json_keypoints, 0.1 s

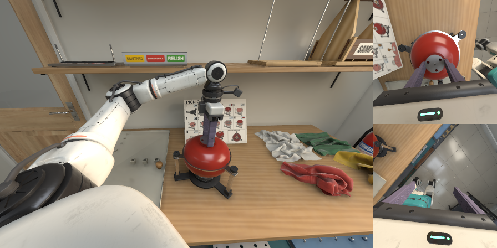R 336 -161 1258, 0 0 -100, 0 -100 0, 128. L 466 333 1077, 0 0 -100, -56 -83 0, 62. Base. Head 50 30. Camera 128 69 1388, 56 66 -50, 77 -64 0
{"right": {"points": [336.1, -161.3, 1377.8, 336.1, -87.3, 1257.8, 336.1, -235.3, 1257.9]}, "left": {"points": [466.3, 333.4, 1197.0, 443.5, 299.3, 1077.0, 489.4, 367.4, 1077.0]}, "base": [0.0, 0.0, 0.000], "head": [0.873, 0.522]}

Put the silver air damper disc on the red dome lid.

{"left": {"points": [466.3, 333.5, 1192.0, 446.4, 303.5, 1072.0, 486.5, 363.2, 1072.0]}}
